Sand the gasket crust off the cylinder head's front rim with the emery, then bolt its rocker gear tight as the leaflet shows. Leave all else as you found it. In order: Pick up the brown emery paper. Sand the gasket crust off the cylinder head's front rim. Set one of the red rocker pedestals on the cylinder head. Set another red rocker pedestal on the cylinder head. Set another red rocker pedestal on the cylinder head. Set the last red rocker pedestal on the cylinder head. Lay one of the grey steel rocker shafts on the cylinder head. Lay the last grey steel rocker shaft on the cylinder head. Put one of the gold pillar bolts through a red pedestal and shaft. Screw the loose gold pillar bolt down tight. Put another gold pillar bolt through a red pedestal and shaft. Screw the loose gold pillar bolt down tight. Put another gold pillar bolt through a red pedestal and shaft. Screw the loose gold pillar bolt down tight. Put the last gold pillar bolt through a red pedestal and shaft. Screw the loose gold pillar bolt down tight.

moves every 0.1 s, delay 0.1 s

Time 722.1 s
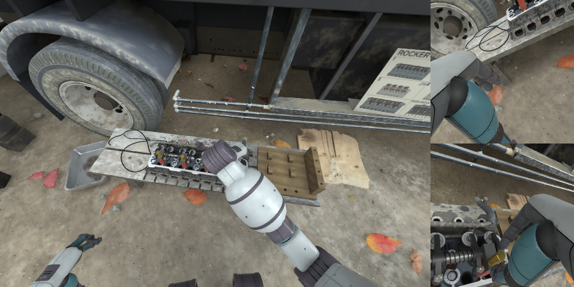C554 R518663340500600501570500572017t521532653i523585655m509554593e573646240 L390671251500600501508501400119t521513652i530370654m506370654e390579116 E494555

R500500501500482500500e528493501
R500500500500482501500
R500499500500482501500
R500499500500482501500
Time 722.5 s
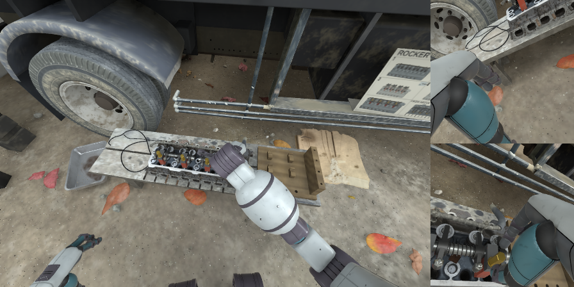C554 R518663340500600500549500587017t521532653i523585655m509554593e584644240 L390671251500600501508501400119t521513652i530370654m506370654e390579116 E494555

R500499501500482501500
R500500501500482501500e528489504
R500499501500482501500
R500499501500482501500
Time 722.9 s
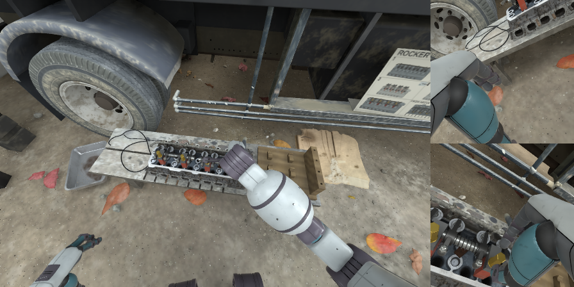C554 R518662340500600500525500597017t521532653i523585655m509554593e595640241 L390671251500600501508501400119t521513652i530370654m506370654e390579116 E494555

R500500501500482501500
R500500501500483501500
R500499501500483501500e526485507
R500499501500482500500
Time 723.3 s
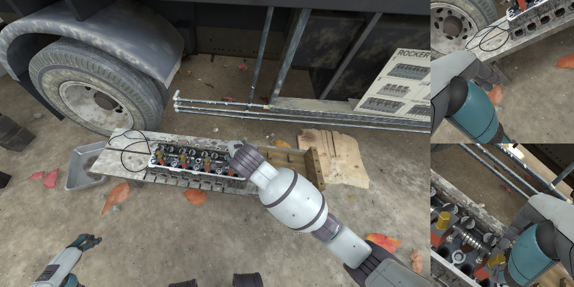C554 R518662340500600500500500600017t521532653i523585655m509554593e605635242 L390671251500600501508501400119t521513652i530370654m506370654e390579116 E494555

R500499501500482500500
R500500501500482501500
R500499501500482501500
R500499501500482501500
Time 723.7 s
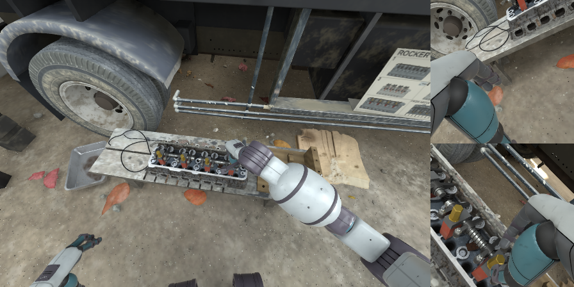C554 R518662341500600501474499597017t521532653i523585655m509554593e615629246 L390671251500600501508501400119t521513652i530370654m506370654e390579116 E494555

R500499501500482501500
R500500501499482501500
R500499501499483501500
R500499501500484501500
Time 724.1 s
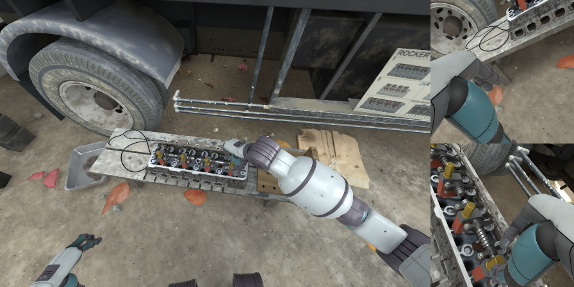C554 R517662341500600501450499587017t521532653i523585655m509554593e623622250 L390671251500600501508501400119t521513652i530370654m506370654e390579116 E494555

R500499501500487501500
R500500501499492501500e508489508
hold
hold
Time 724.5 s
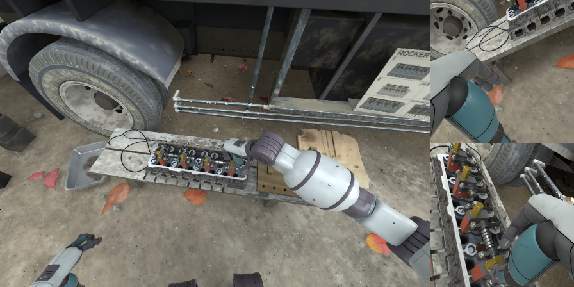C554 R517661341499600501437499578017t521532653i523585655m509554593e627617254 L390671251500600501508501400119t521513652i530370654m506370654e390579116 E494555

R500501499500500500500
hold
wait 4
R500501500
hold
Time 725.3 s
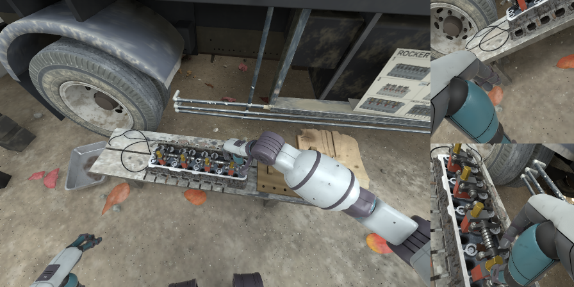C554 R517662341499600500437499578017t521532653i523585655m509554593e628616254 L390672251500600501508501400119t521513652i530370654m506370654e390579116 E494555

hold
hold
R502500498
R504500496500501499500
hold
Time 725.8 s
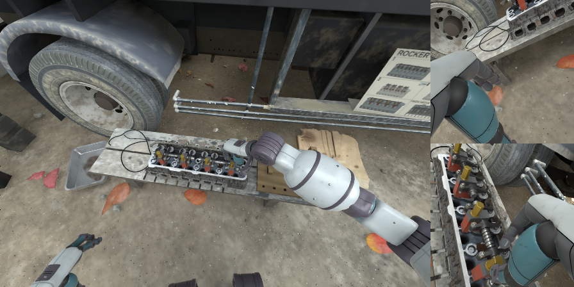C554 R518662341499600500437499578017t521532653i523585655m509554593e628616254 L390672251500600501508501400119t521513652i530370654m506370654e390579116 E494555

hold
hold
R500492500
R500483499
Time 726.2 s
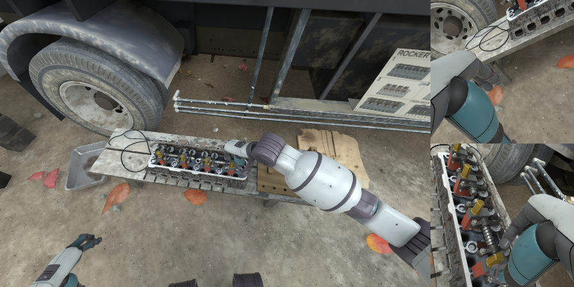C554 R518662340500600501438500578017t521532653i523585655m509554593e628616253 L390672251500600501508501400119t521513652i530370654m506370654e390579116 E494555

R501473499
R502467497499500500500t500497500i499503500
R505461491t500494500i499507500
R508458485t500490500i498510500
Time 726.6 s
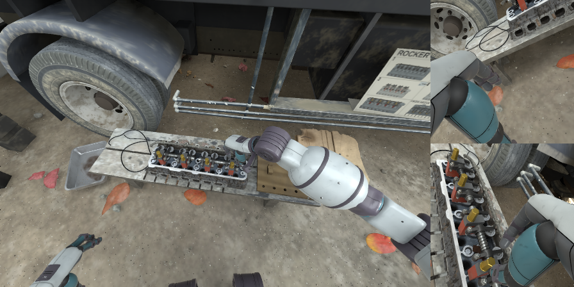C554 R519652339500600500438500578017t521532653i523585655m509554593e630614256 L390672251500600501508501400119t521513652i530370654m506370654e390579116 E494555

R511458481t500489500i499511500
R512460479t500488500i499511500e520479501
R511465480t500488500i500511500
R509471484t500488501i500510500
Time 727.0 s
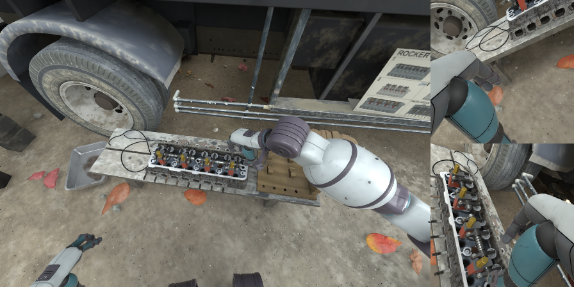C554 R523635332500600500438500578036t521520653i521598655m509554593e637606256 L390672251500600501508501400119t521513652i530370654m506370654e390579116 E494555

R507479488t500488501i500510500
R505486492t500489500i500510499
R502493496t500489500i500511500
Rt500489500i500511500
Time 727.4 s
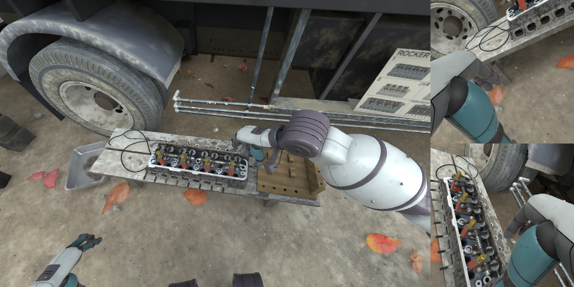C554 R526625326500600500438500578057t521505654i521611655m509554593e641601256 L390672251500600501508501400119t521513652i530370654m506370654e390579116 E494555

Rt500488500i500511500
Rt501489498i501509498
Rt501492498i501507498
hold
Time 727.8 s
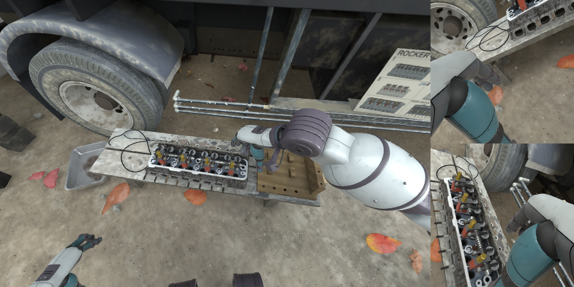C554 R526624326500600500438500578078t521491653i521625654m509554593e642601256 L390672251500600501508501400119t521513652i530370654m506370654e390579116 E494555

hold
Rt500499500
hold
hold
hold
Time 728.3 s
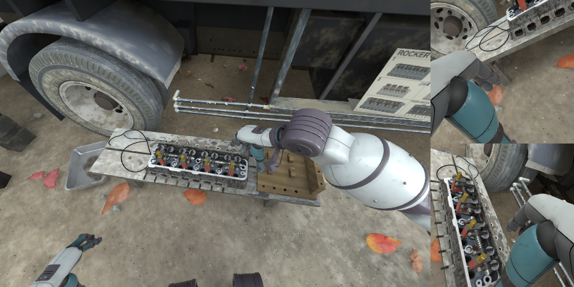C554 R526624326500600500438500578084t522486652i522626654m509554593e642601256 L390672251500600501508501400119t521513652i530370654m506370654e390579116 E494555

hold
hold
hold
hold
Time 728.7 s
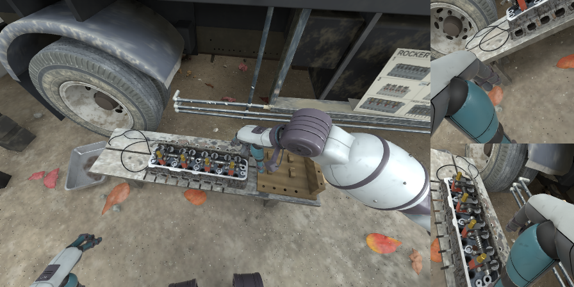C554 R526624326500600500438500578083t522486652i522626654m509554593e642601256 L390672251500600501508501400119t521513652i530370654m506370654e390579116 E494555

hold
hold
hold
hold
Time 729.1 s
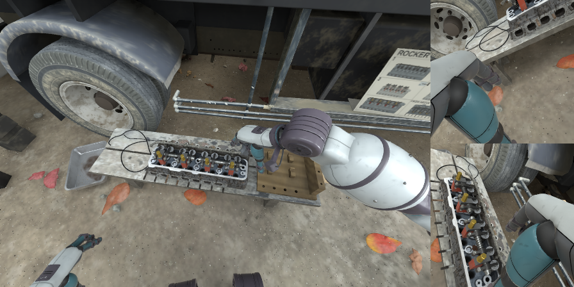C554 R526624326500600500438500578083t522486652i522626654m509554593e642601256 L390672251500600501508501400119t521513652i530370654m506370654e390579116 E494555

done
